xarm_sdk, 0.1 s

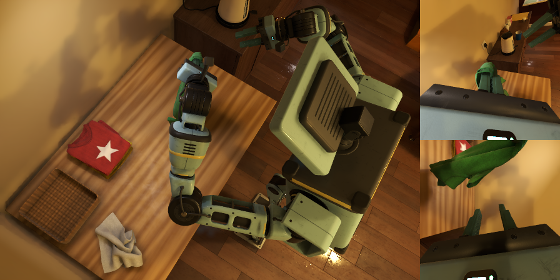R 515 -157 489, 75 48 -46, 41 22 89, 40. L 570 26 532, 49 -78 -39, -84 -29 -47, 3. Base. Camera 265 567 1412, 13 -36 -92, -82 -56 10
right.set_servo_cartesian([514.7, -156.6, 489.2, 117.7, -1.7, 121.6])
right.set_gripper_position(306)
left.set_servo_cartesian([569.9, 26.4, 531.7, -129.9, -52.6, -114.3])
left.set_gripper_position(20)
base.move(0.0, 0.0, 0.0)

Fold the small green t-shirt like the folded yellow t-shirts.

right.set_servo_cartesian([512.9, -155.8, 466.6, 115.6, -1.5, 123.2])
right.set_gripper_position(283)
left.set_servo_cartesian([571.7, 33.4, 537.5, -128.2, -44.5, -113.3])
left.set_gripper_position(0)
